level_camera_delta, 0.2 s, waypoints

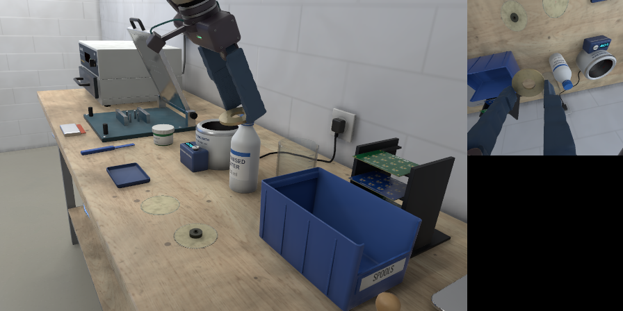R 8 170 714, 34 89 29, -53 -8 85, 70. Camera 416, 2 37 93, 100 -4 0

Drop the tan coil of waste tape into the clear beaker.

R536500540504496492490
